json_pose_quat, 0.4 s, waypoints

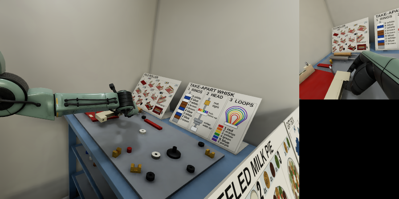R 670 120 74, -2 76 -65, 100 5 2, 14, tips 17 32 148, 21 76 149, 8 54 76, -13 51 68. Base. Camera 229 -540 370, 68 69 -25, 73 -68 13
{"arm": {"position": [0.670, 0.120, 0.074], "rotation": [0.295, -0.622, -0.662, -0.296], "gripper": 0.014, "thumb": [0.017, 0.032, 0.148], "index": [0.021, 0.076, 0.149], "middle": [0.008, 0.054, 0.076], "ring": [-0.013, 0.051, 0.068]}, "base": [0.000, 0.000, 0.000]}

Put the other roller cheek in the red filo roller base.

{"arm": {"position": [0.669, 0.119, 0.076], "rotation": [0.278, -0.631, -0.670, -0.275], "gripper": 0.000, "thumb": [0.026, 0.069, 0.134], "index": [0.028, 0.041, 0.134], "ring": [-0.013, 0.051, 0.067]}}
